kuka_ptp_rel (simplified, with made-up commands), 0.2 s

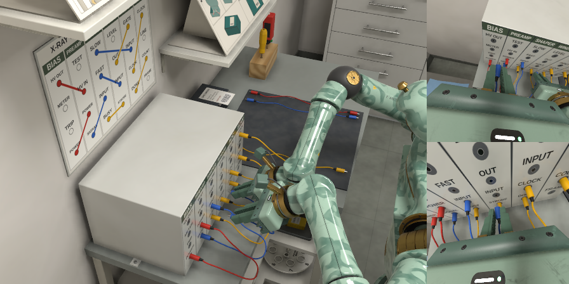R joints 134 -12 -117 89 -136 82 -92, 591 107 937, 77 0 -64, -1 -100 0, 12. L joints 153 72 -111 134 -134 89 -141, 525 295 1067, 77 1 -64, 0 -100 -1, 12. Torso joints 189. Base. Camera 312 975 1891, 29 -71 -65, -93 -38 0

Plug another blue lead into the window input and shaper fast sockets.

R: PTP_REL {A1 -0.43, A2 0.12, A3 -0.34, A4 -1.58, A5 -0.03, A6 -0.95, A7 -0.73}
R: GRIP(0.0)
L: GRIP(0.3)
